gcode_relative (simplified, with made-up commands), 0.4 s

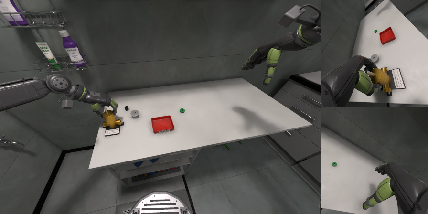R 474 -364 306, 0 0 -100, 100 0 0, 96, tips 15 -12 123, 21 106 124, 4 106 125, -13 107 122, -28 104 102. L 478 256 95, 0 2 -100, -48 88 1, 40, tips 14 -19 124, 24 -75 125, 6 -73 125, -10 -41 57, -21 -41 52. Camera 105 -2 493, 72 -1 -69, -2 -100 0

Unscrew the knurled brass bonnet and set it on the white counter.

T1 G91 G1 X0.0 Y0.1 Z0.0
T2 G91 G1 X-1.9 Y0.7 Z-0.6 A-0.3 B0.2 C30.4 S25.2
T2 M100 (ring) -1.1 -1.1 -1.1
T2 M100 (little) -0.3 -0.9 -0.8
